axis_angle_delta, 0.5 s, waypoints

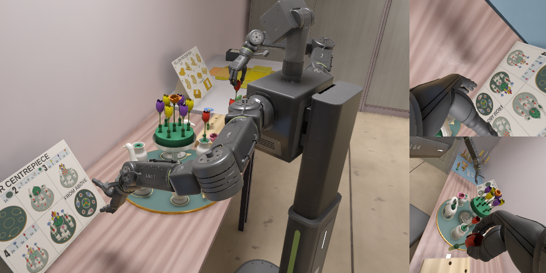R 407 -218 322, 1 0 -100, 13 99 0, 24, tips 13 20 105, 20 56 105, 5 57 105, -8 35 49, -18 35 45. L 359 542 166, 96 17 -22, 21 3 98, 81, tips 13 12 103, 17 -91 104, 4 -92 105, -11 -92 102, -23 -90 84. Base. Camera -456 1015 864, 57 -67 -48, -75 -66 3

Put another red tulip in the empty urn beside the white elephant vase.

right position: -2.1 13.6 4.5; rotation: 0.92 0.34 0.19 0.4; gripper: 0.7; thumb: 0.1 0.8 -0.2; index: 0.0 -0.3 -0.1; middle: 0.0 -0.4 -0.1; ring: 0.0 -0.1 0.0; little: 0.0 0.0 0.0
left position: 0.0 0.0 0.0; thumb: 0.0 0.1 -0.1; index: 0.0 0.0 0.0; middle: 0.0 0.1 0.0; ring: 0.0 0.0 0.0; little: 0.0 0.0 0.0
base: 0.0 0.0 0.0
